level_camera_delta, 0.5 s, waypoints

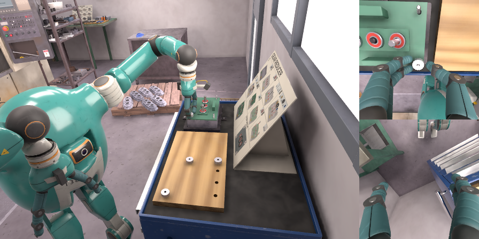R -303 460 388, 0 100 0, 59 0 80, 126, tips 0 -75 146, 12 74 147, -12 74 147. L 2 494 849, 0 100 0, -23 0 -97, 27, tips 0 23 146, 12 -22 146, -12 -21 147. Base. Camera 1534, -4 52 85, 100 8 0

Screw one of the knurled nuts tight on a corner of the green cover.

R500500500i500500500m500500500 L502500501500374500501t500499500i500501501m500500500
